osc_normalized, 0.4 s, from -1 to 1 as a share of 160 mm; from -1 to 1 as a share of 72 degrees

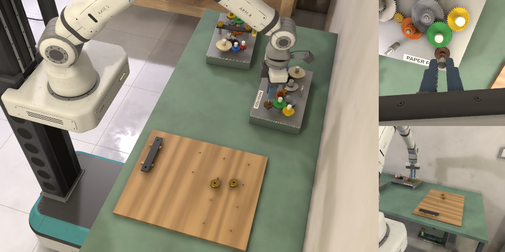R 666 139 963, 0 0 -100, 35 -94 0, 12. Base. Camera 714 -822 1893, -20 62 -76, 95 31 0

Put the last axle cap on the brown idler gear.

[-0.001, -0.002, -0.005, 0.000, 0.000, 0.000, 1.00, 0.000, 0.000, 0.000]
